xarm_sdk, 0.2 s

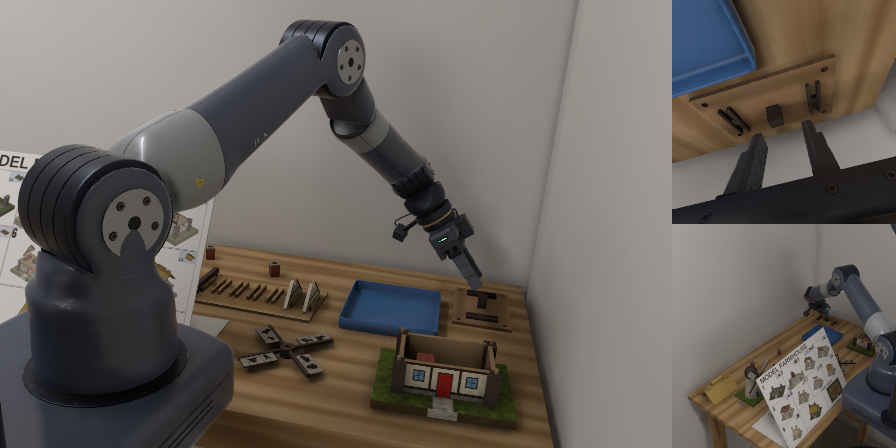R 651 -331 880, 7 -60 -80, 99 11 0, 38. Base. Camera -396 -392 1305, 90 29 -32, 32 -94 6
arm.set_servo_cartesian([651.0, -330.8, 879.5, 179.8, 37.3, 96.4])
arm.set_gripper_position(295)
base.move(0.0, 0.0, 0.0)

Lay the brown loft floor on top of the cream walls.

arm.set_servo_cartesian([651.8, -330.5, 879.3, 180.2, 37.6, 96.6])
base.move(0.1, 0.2, 0.0)
